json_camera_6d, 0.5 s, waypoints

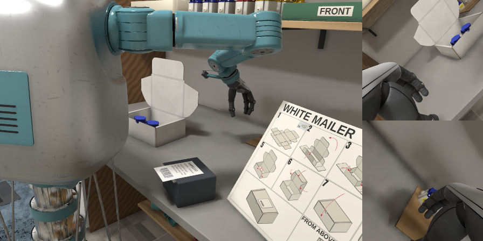R 220 -32 1114, 4 98 19, 82 -14 55, 55, tips 15 12 125, 21 82 126, 4 82 126. L -526 -113 1187, 13 90 42, -81 34 -47, 35, tips 15 -22 124, 21 -72 125, 4 -72 125. Base. Camera 1269, 2 -94 -33
{"right": {"position": [0.220, -0.032, 1.114], "rotation": [-0.566, -0.131, 0.814, 0.823, -0.142, 0.549], "gripper": 0.055, "thumb": [0.015, 0.012, 0.125], "index": [0.021, 0.082, 0.126], "middle": [0.004, 0.082, 0.126]}, "left": {"position": [-0.526, -0.113, 1.187], "rotation": [0.566, 0.282, -0.774, -0.814, 0.336, -0.473], "gripper": 0.035, "thumb": [0.015, -0.022, 0.124], "index": [0.021, -0.072, 0.125], "middle": [0.004, -0.072, 0.125]}, "base": [0.000, 0.000, 0.000]}

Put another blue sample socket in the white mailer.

{"right": {"position": [0.403, -0.047, 1.170], "rotation": [-0.472, -0.101, 0.876, 0.857, -0.285, 0.430], "gripper": 0.056, "thumb": [0.015, 0.012, 0.125], "index": [0.021, 0.082, 0.126], "middle": [0.004, 0.082, 0.126]}, "left": {"position": [-0.526, -0.113, 1.187], "rotation": [0.566, 0.282, -0.775, -0.814, 0.336, -0.473], "gripper": 0.036, "thumb": [0.016, -0.022, 0.124], "index": [0.021, -0.072, 0.125], "middle": [0.004, -0.072, 0.125]}, "base": [0.000, 0.000, 0.000]}
